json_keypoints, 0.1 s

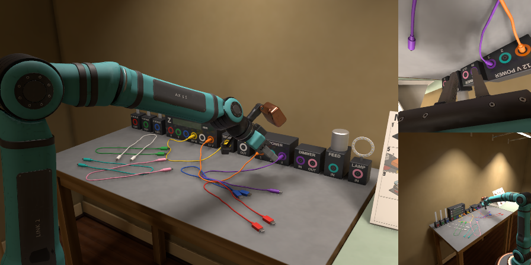R 796 14 85, 68 -17 -71, 24 97 0, 28. Camera 23 -783 561, 50 80 -34, 84 -54 -3
{"arm": {"points": [714.4, 33.7, 170.3, 790.3, -9.6, 84.7, 801.8, 37.1, 84.8]}}

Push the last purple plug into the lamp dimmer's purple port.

{"arm": {"points": [694.8, 38.3, 171.4, 753.6, -27.3, 86.4, 779.4, 13.4, 86.5]}}
